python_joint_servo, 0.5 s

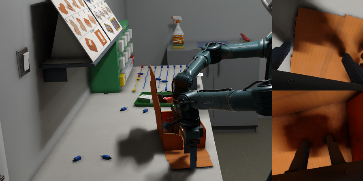R joints 86 11 -100 79 79 -74 60, 518 5 16, 18 3 -98, 19 -98 0, 35. L joints 88 56 -101 101 88 -77 55, 460 277 23, 1 -3 -100, 19 -98 3, 104. Torso joints 377. Base. Camera 454 1658 667, 12 -95 -28, -99 -11 -6
right.servo_j([1.501, 0.191, -1.739, 1.381, 1.378, -1.286, 1.046])
right.gripper.move(0.035)
left.servo_j([1.540, 0.983, -1.760, 1.754, 1.536, -1.336, 0.964])
left.gripper.move(0.104)
torso.move(0.377)
base.move(0.000, 0.000, 0.000)

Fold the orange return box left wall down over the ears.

right.servo_j([1.477, 0.181, -1.753, 1.355, 1.369, -1.265, 1.036])
left.servo_j([1.511, 0.949, -1.762, 1.720, 1.522, -1.313, 0.960])
torso.move(0.375)
